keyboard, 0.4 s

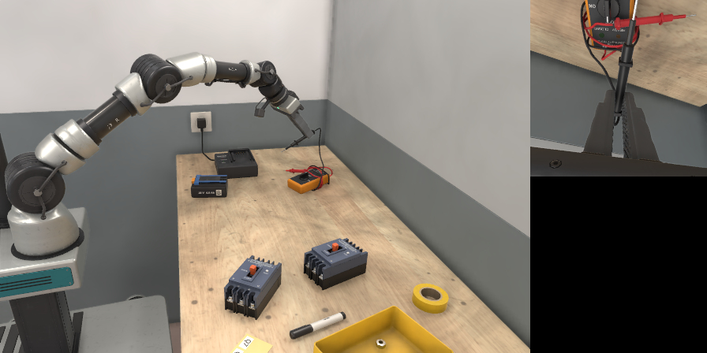R 143 430 1358, 57 76 31, -48 0 88, 10. Camera 617, 0 40 92, 100 0 0

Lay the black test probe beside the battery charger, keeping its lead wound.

> a24 f23 w32 k1 q2 j1 x10
